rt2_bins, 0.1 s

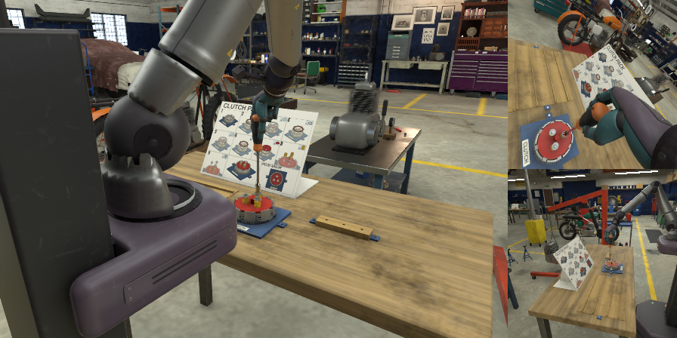R 530 170 249, -3 10 -99, 63 78 5, 24, tips 15 26 125, 23 66 125, 6 65 125, -10 43 56, -22 41 51. Base. Camera -222 -419 489, 73 59 -34, 63 -78 0

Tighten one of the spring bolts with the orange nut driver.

0 128 128 128 128 127 106 230 128 128 128 128 128 128 128 128 128 128 128 128 128 128 128 128 128 128
